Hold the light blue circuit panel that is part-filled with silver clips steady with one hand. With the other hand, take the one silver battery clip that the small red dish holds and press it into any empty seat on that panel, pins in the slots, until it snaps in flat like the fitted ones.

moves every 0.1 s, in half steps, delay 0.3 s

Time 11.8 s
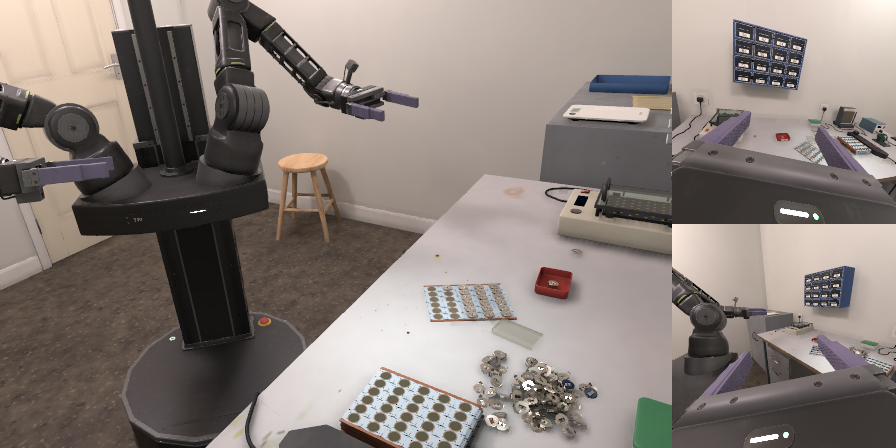C526 R398561451594507535535482408110e289520488 L536565537565507424424507435110e431502598

hold
R500502500 L500504500
R500512500e500512500 L500512500e500512500
R500524500e500526500 L500524500e499526498
R500534500e500536500 L500534500e499536498
R500544500e499542498 L500544500e504542502
R500550500e498546497 L500550500e506546506
R501546502e499544498 L500546500e502544503
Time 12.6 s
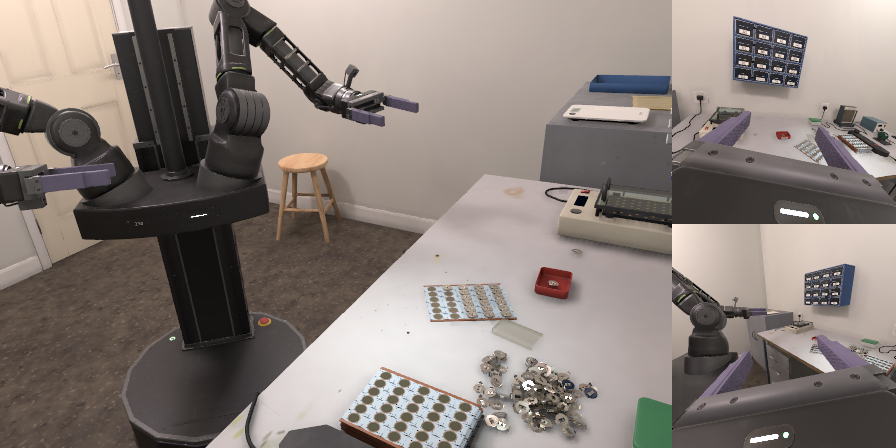C526 R398566451594507535535482408110e289525488 L536570537565507424424507435110e431507598

R501542502e500542500 L500542500e501542502
R500538500e500538500 L500538500e499538498
R500538500e500538500 L500538500e501538497
R500540500e500540500 L500540500e502540499
R500540500e500540500 L500540500e500540500
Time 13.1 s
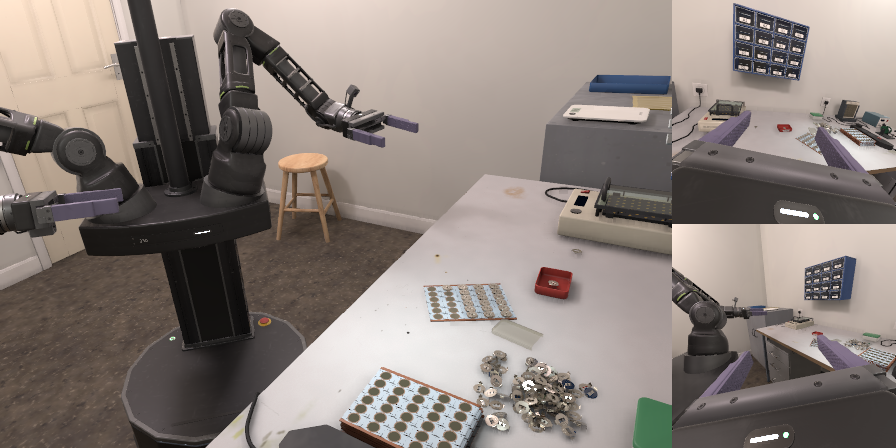C526 R398580451594507535535482408110e289537487 L536583537565507424424507435110e432519599

R500536500e501538502 L500538500e499538498
R500538500e500538500 L500540500e500540500
R500540500e500540500 L500540500e500540500
R500540500e500540500 L500538500e499540498
R500538500e500540500 L500538500e499540498
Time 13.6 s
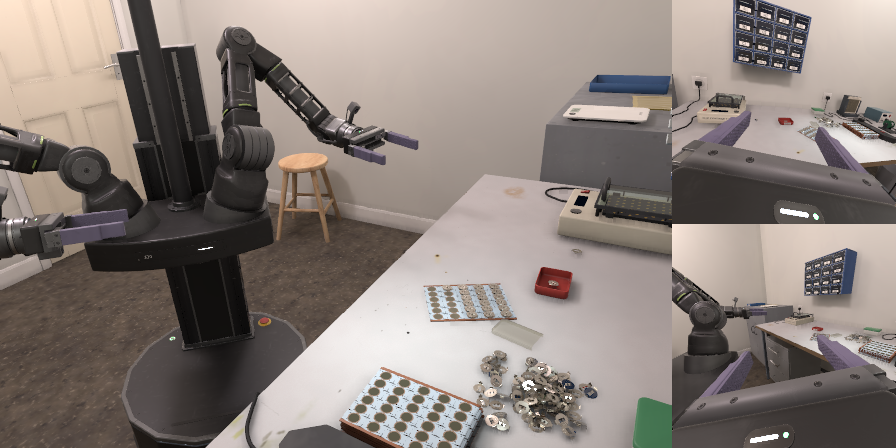C526 R398590451594507535535482408110e289548487 L536594537565507424424507435110e432530599

R500538500e500538500 L500538500e500540500
R500536500e501536502 L500536500e499538498
R500528500e502534503 L500528500e493534492
R500516500e502522503 L500516500e493524492
hold
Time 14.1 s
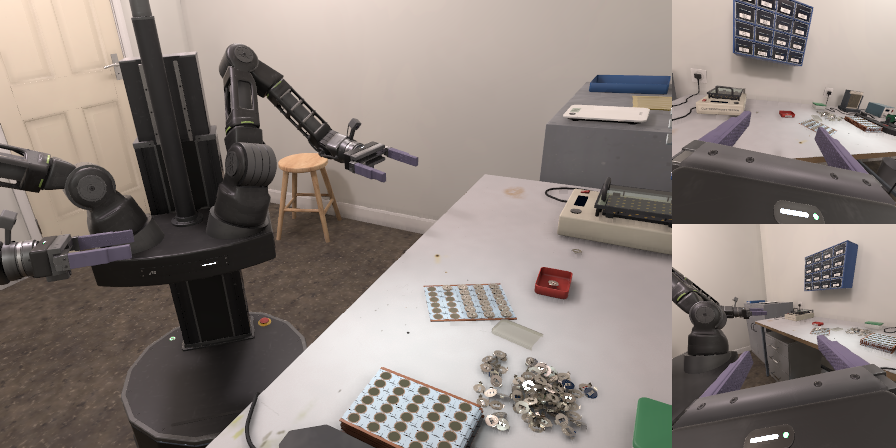C526 R398602451594507535535482408110e289559487 L536605537565507424424507435110e432541599

hold
hold
hold
R524504497501502502500 L512502486504500502500
R551506495502504503490 L523504469506502506491
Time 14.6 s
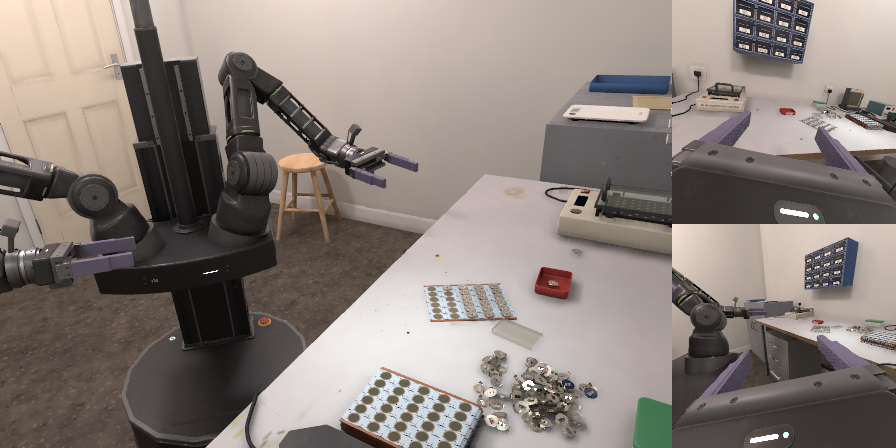C526 R398603451594507535535482408110e289561488 L536606537565507424424507435110e430544598

R576510491501508506500 L536506452510502508500
R593512488502510508482 L547506439512504509483
R604512486502510508500 L551508434513504511500
R604514486501512509478 L551508434513502511476
R604514486502512511500e545514454 L549508435513502511500
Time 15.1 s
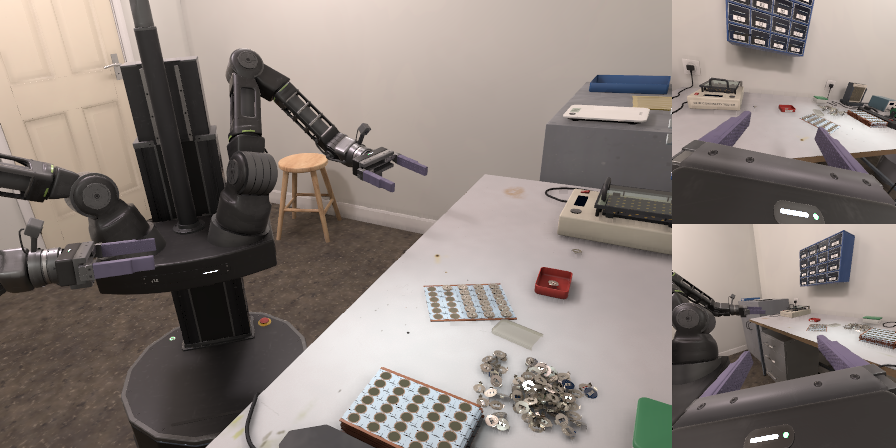C526 R413605449595510531532485406107e294562481 L543607527563516424422507438110e439542596

R604514486503512510488 L549506435513504511484
R604514486502512508500 L548508433513504511500
R604514486502512508492 L548508433513502511492
R602514487502512508500 L549508435513502511500
R602514487501512509492 L548508436513504511493
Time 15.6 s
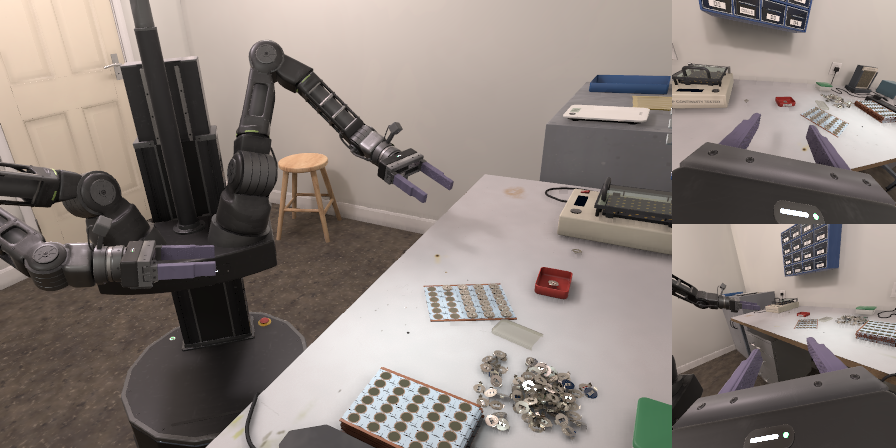C526 R445609445596518521523490403073e308567467 L558610506556534425419507442075e457536586

R601516485501512509500 L548508436513504511500
R601514485502512508492 L548508436512502509492
R602514487502512508500 L547510434512502509500
R602516487502512508493 L546510437512504509493
R600518488502512508500 L546510437513504511500
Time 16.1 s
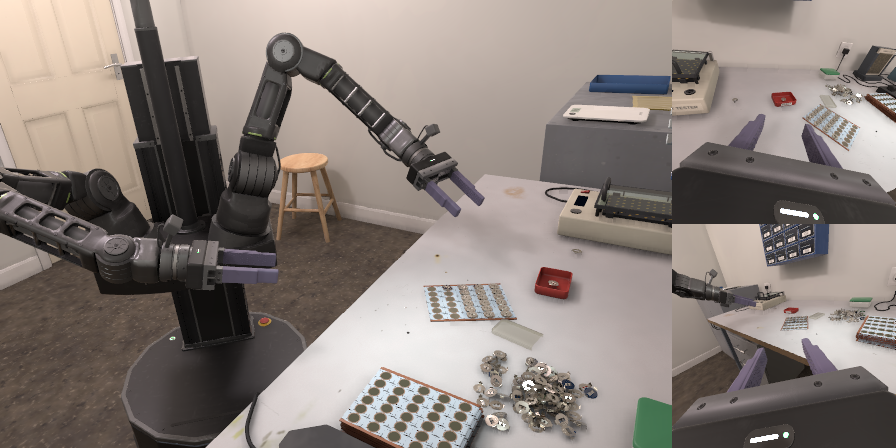C526 R471613441596524514516494401053e330569458 L571613490550547428416506445057e471531561

R600518488501512509492 L546512437513502511493
R600518488501512509500 L545514435511502510500
R599518486502512508492 L544516438511504510492
R599522486502512508500 L544518438512504509500
R599524486502512508492 L543522436512502509493
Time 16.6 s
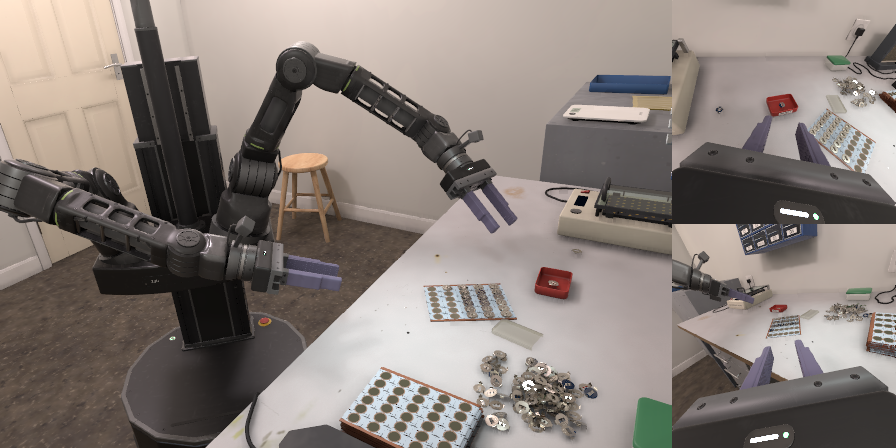C526 R499619438595532505506497400038e358570458 L584617471542561433414503449043e480537527

R599526486502512508500 L543526439513502511500
R595528487502512508495 L540528443512504509495
R579528492500510504500 L532530452509502506500
R558524495499508503500 L521526466505502504500
R536518497 L511518479
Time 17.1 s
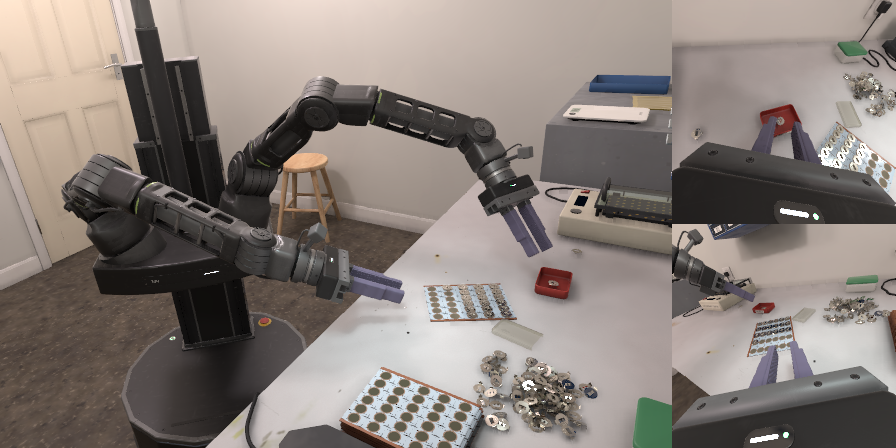C526 R527627434592539498497501400018e391577471 L596625454532573440412501453023e492557508

R519510500 L505512490
R504506500
hold
hold
R498496501
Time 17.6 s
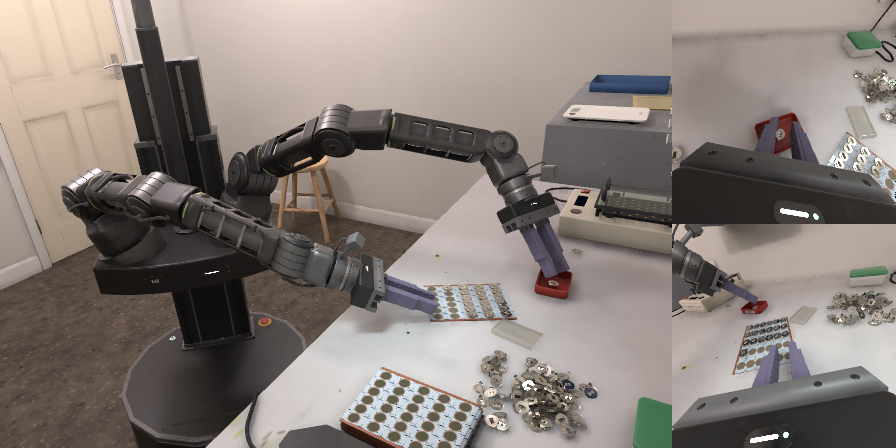C526 R537632433591541495494500400018e402589479 L600630448530576442411500454023e497567506

hold
hold
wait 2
R495496503 L497496502
R493496504 L497494502
L497494502
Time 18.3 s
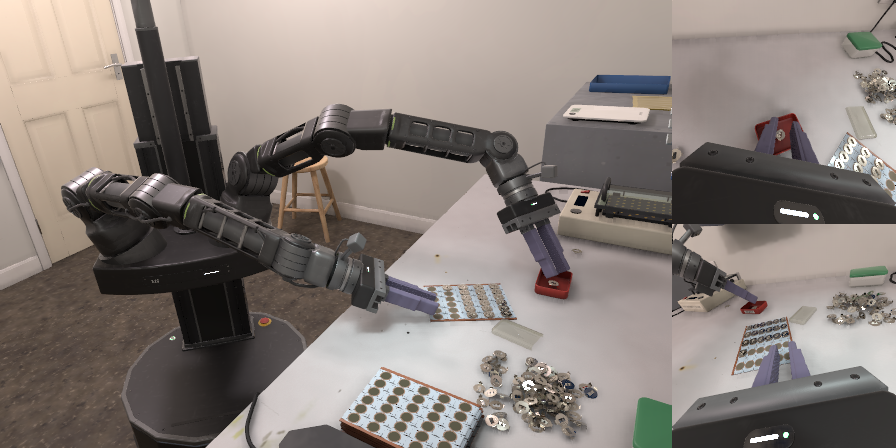C526 R537632433591541494494500400018e403590479 L600630448531575442411500453023e497566506

hold
R497498502
hold
R497500502 L498498501
R499506503 L498504501
R499510503 L499508503500498500500
R498508501 L499508503
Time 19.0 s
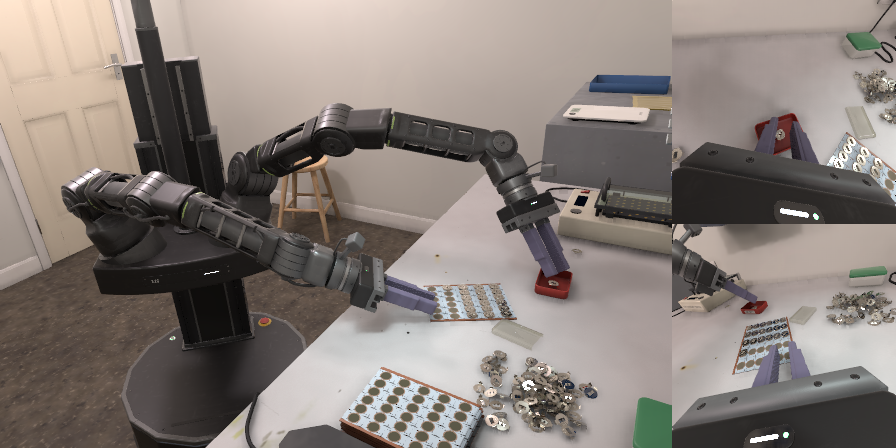C526 R536632433591541494494500400018e402588479 L600630448531575442411500453023e497566506

R496504500 L498506501
R497506502 L497512502e503514489
R497506502 L497514502e502512492
R497506502 L497512499
R497504502 L499504503
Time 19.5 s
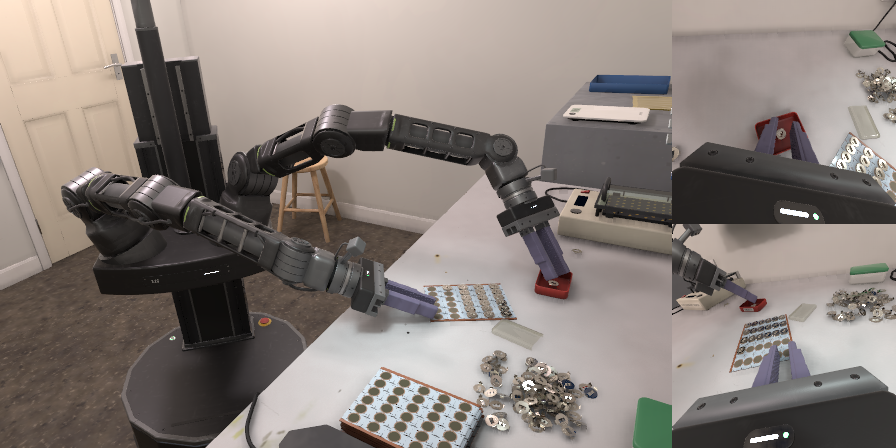C526 R537635433591541494494500400018e402591479 L600632449531575442412500453023e497567505

hold
hold
L497498499500500500477
hold
hold
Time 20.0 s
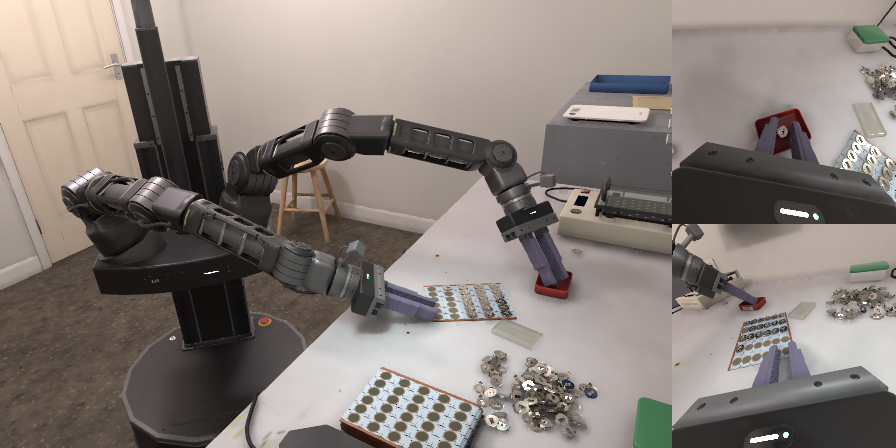C526 R537636433591540494493500400018e402591479 L600635449531575442412500453023e497568505

hold
hold
hold
hold
L498488501
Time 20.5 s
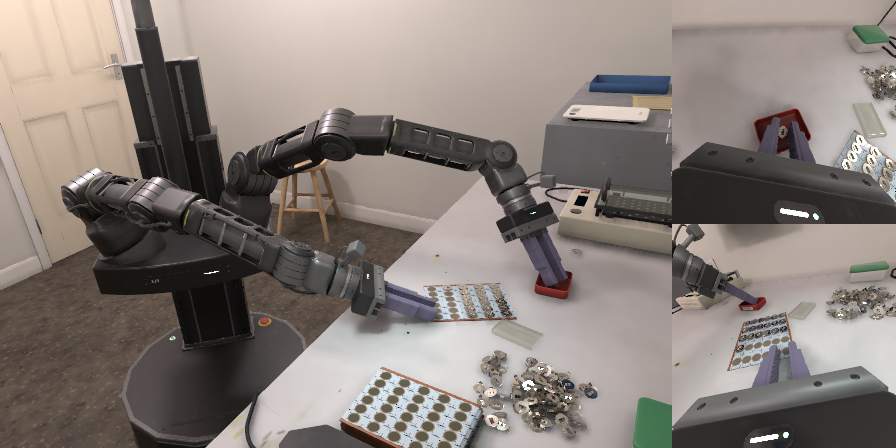C526 R537636433591540494493500400018e402591479 L600635449531576442412500453017e497568505

L497476502
L486462504500498500500
L470456504500494500500
L445462505502488499500
L421476506502482499500
L408486507500478500500e408420500
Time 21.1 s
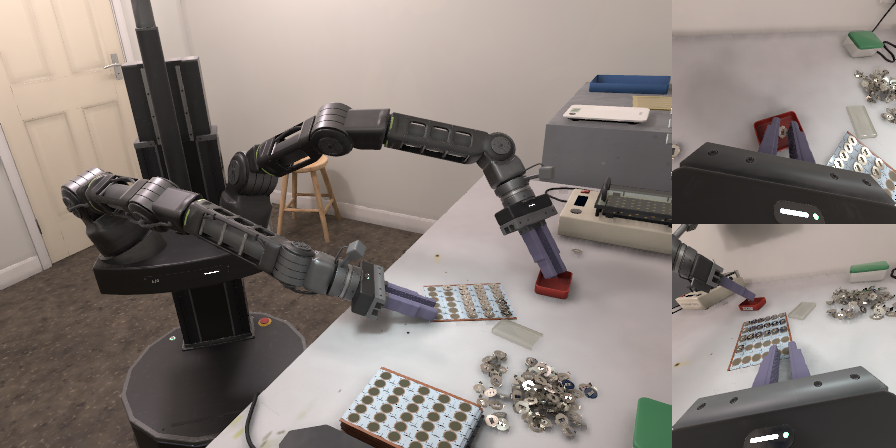C526 R537636433591540494494500400018e402591479 L596628449533575443414500450017e493562505

L405492509501478502500e410430506
L406498511503478501500e415440514
L406500511502478499500e416448516
L406502511500478500500
L405504509501476502500
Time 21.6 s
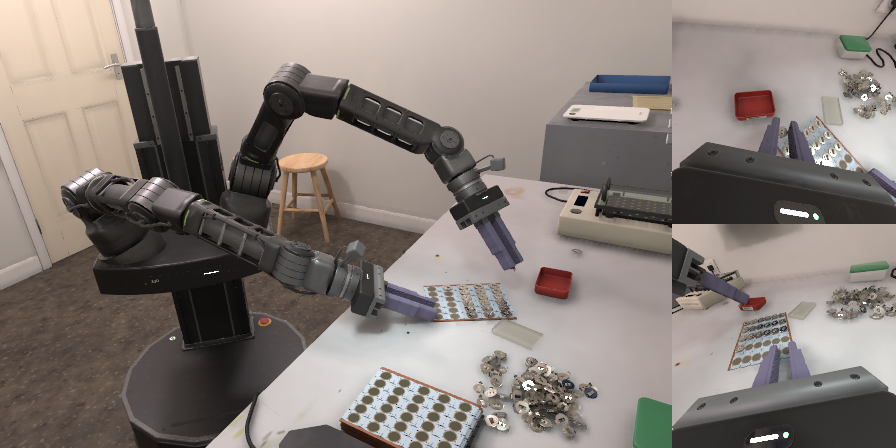C526 R537636433591540494494500400018e403592479 L574625451543575450424500435017e469540507

L407510509503476501500
L411514507502478499500
L430520508499484498500
R498502504 L452528506
L474528504
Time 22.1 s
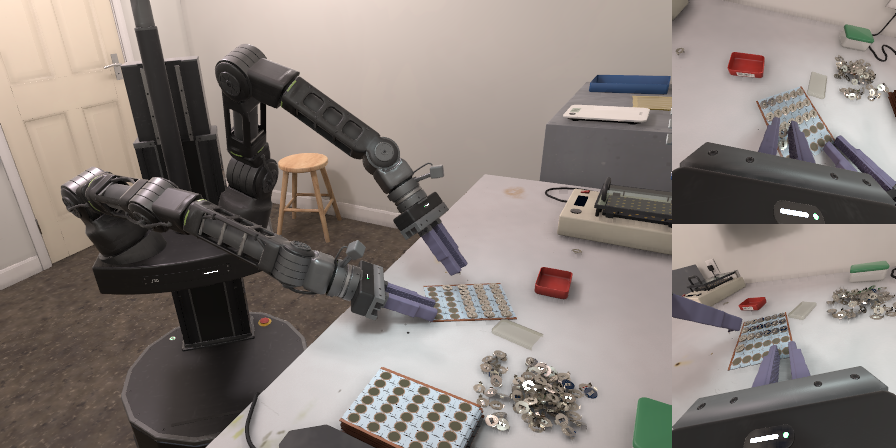C526 R537636433591540494494500400018e403592479 L548628453552575460439501421017e445533509

L489520502
L496510500
L497502499
L498498501
hold
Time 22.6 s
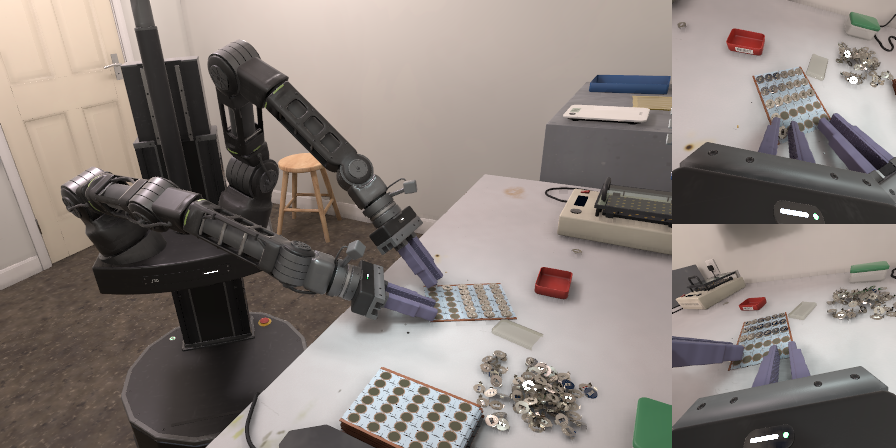C526 R537636433591540494493500400018e403591479 L541634454554575462441501419017e447531513

hold
L498500501500498500500
L499504503
L499506503500498500500
L498504501
L498502501
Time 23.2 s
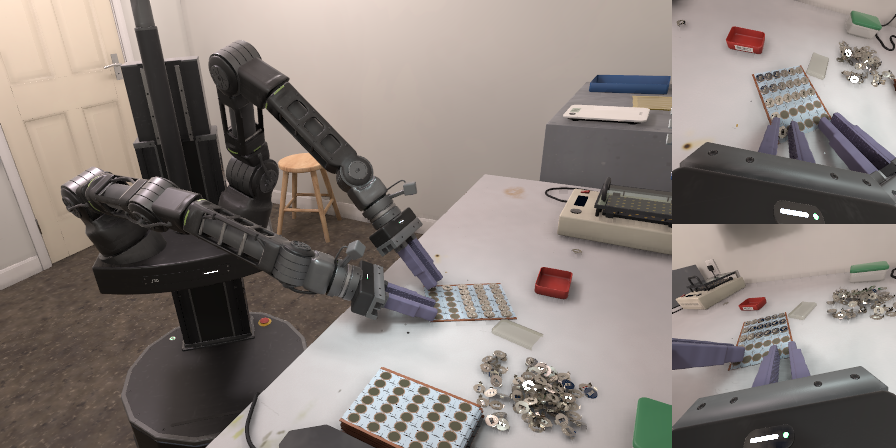C526 R537636433591540494493500400018e403591479 L542635454554575462442501418017e447531513

hold
hold
hold
hold
hold
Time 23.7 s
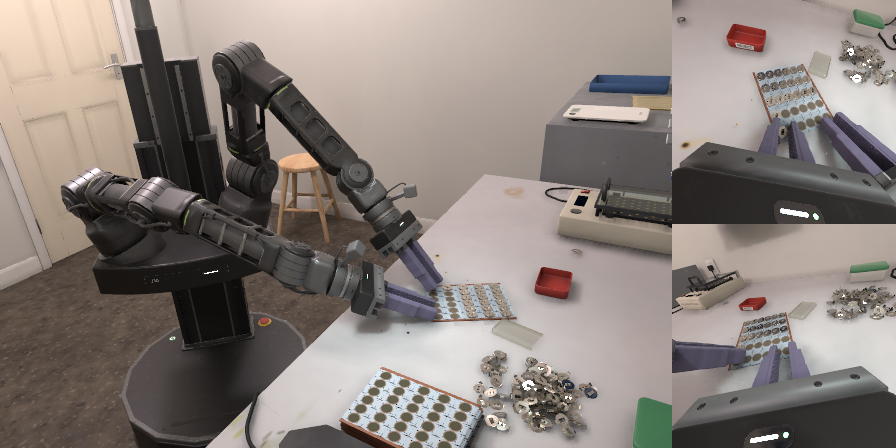C526 R537636433591540494493500400018e403592479 L542636454554575462443501418017e448531513

L498500501
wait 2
L498496501
L498492501
hold
L498496501
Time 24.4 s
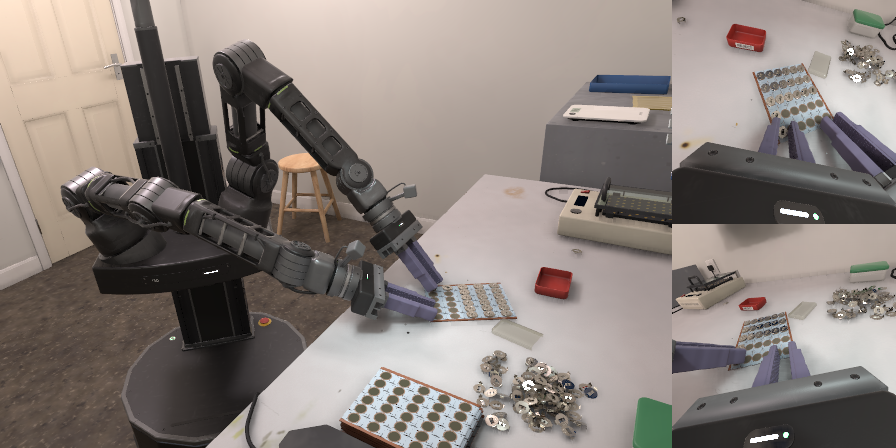C526 R537636433591540494493500400018e403592479 L542636454554575462442501418017e448531513

L498502501
L498506501
hold
hold
L498504501
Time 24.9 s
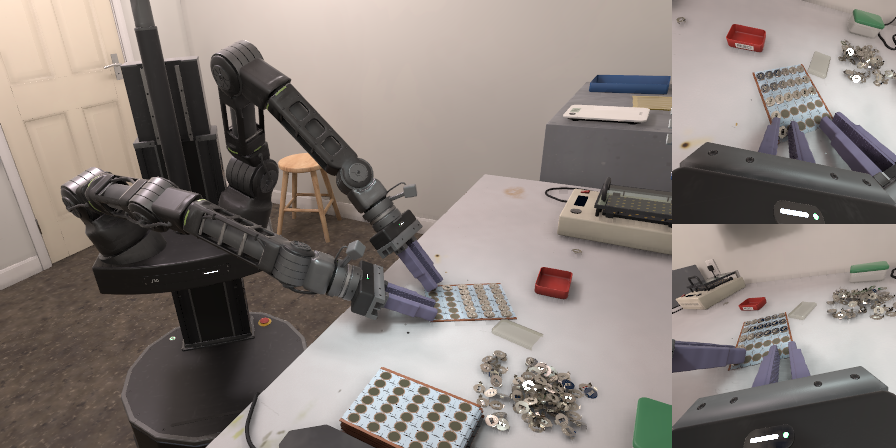C526 R537636433591540494493500400018e403591479 L542636454554575462443501418017e448531513

L498506501
L498508501
L498512501
hold
hold
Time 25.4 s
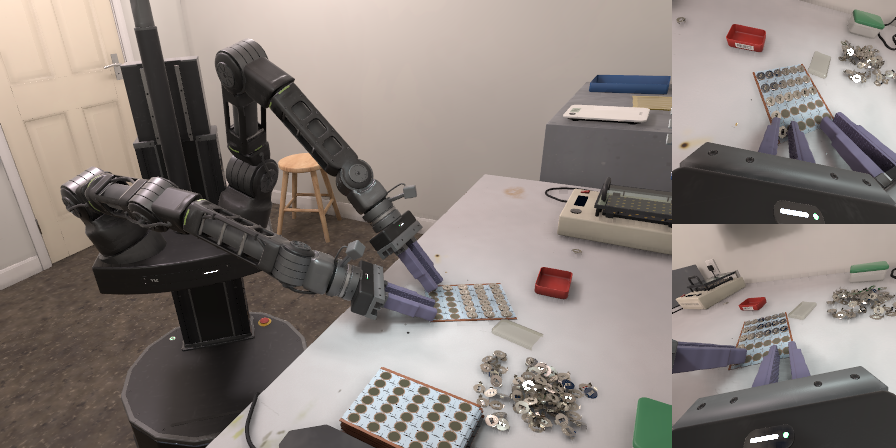C526 R536636433591540494493500400018e403592479 L542636454555575462443501418017e450531514

L498498501500500500500
hold
hold
hold
L498498501500500500510
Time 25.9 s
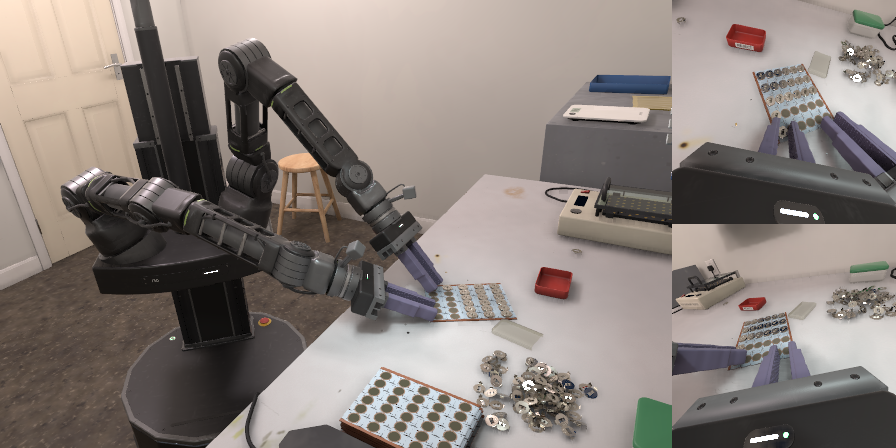C526 R537636433591540494493500400018e403592479 L542636454555574462443501418017e451530515

L498498501500500500507
hold
hold
hold
hold
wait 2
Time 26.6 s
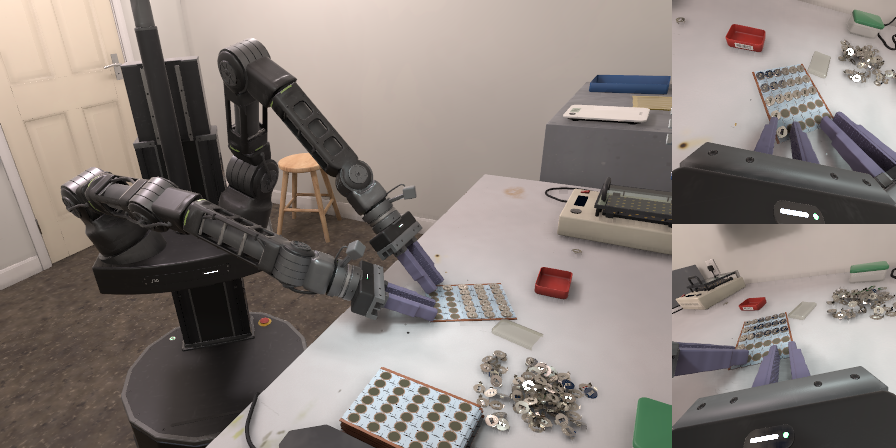C526 R537636433591540494493500400018e403591479 L542636453555574462442501418024e451530515

R494490501 L498486504501500502500
R488476503498500501510 L494468506501500502509
R471460502 L481446511
R455450504500500500526 L471436525500500500523
R439448504 L457434538
R431454507500498500538 L451438546500500500527
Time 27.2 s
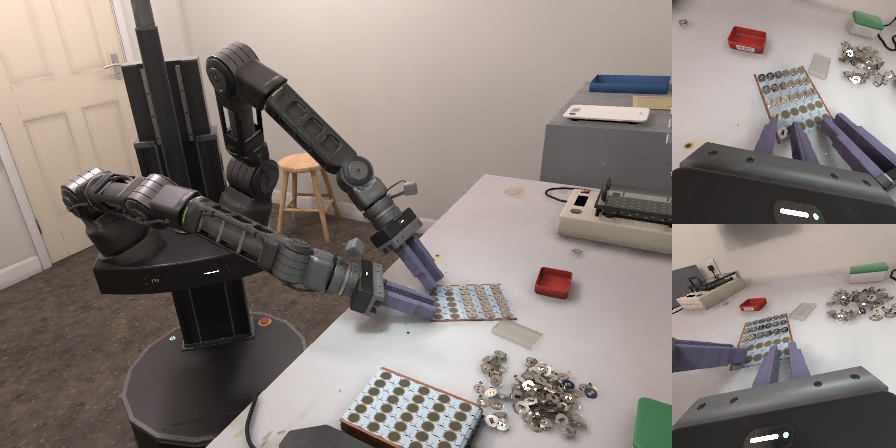C526 R535633433591541494493500400018e399584477 L541632454554575462442501418024e438532510

R445466505 L458456539
R465480505 L473476526
R486492504501500502500 L488490512
L496496505
hold
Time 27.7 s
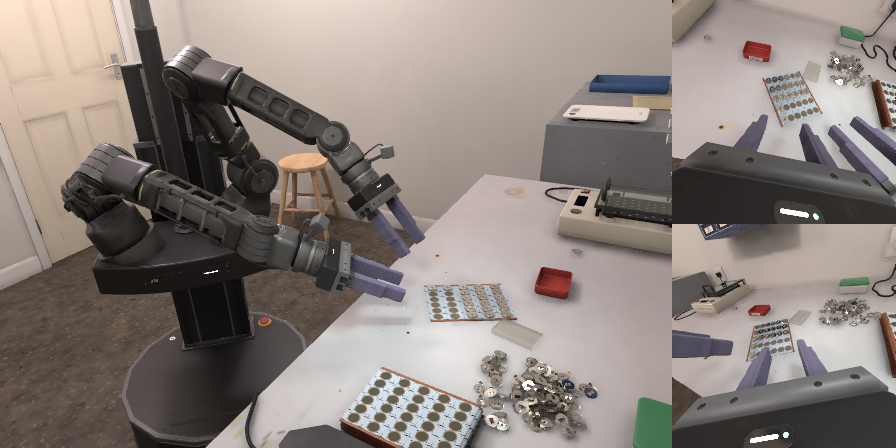C526 R520621434591540494494499400054e384568470 L530617464554575462442500418061e419533515

hold
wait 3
R497500499
hold
R498498501
hold
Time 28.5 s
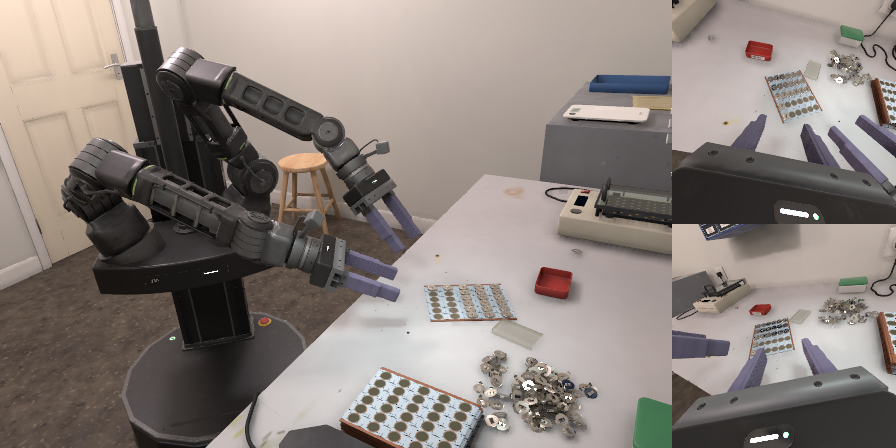C526 R520621434591541494494500400061e384567471 L530617465554575462442501418061e418533515

hold
hold
hold
hold
hold
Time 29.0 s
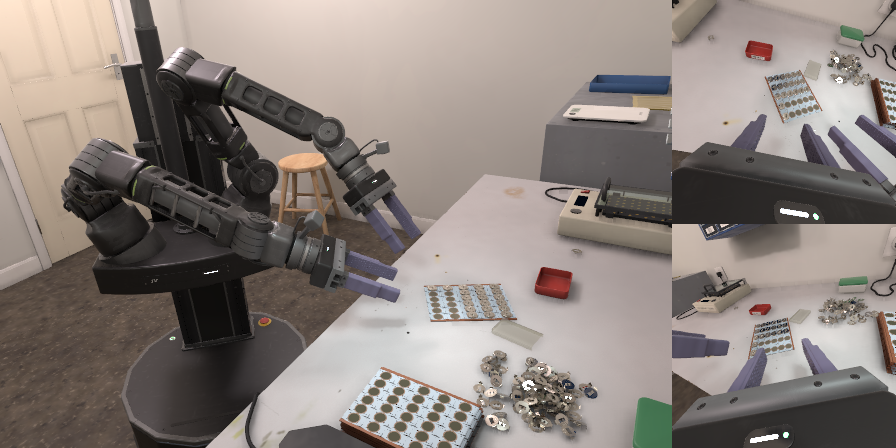C526 R520621434591541494494500400061e384567471 L530617465554575462442501418061e418533515

hold
hold
hold
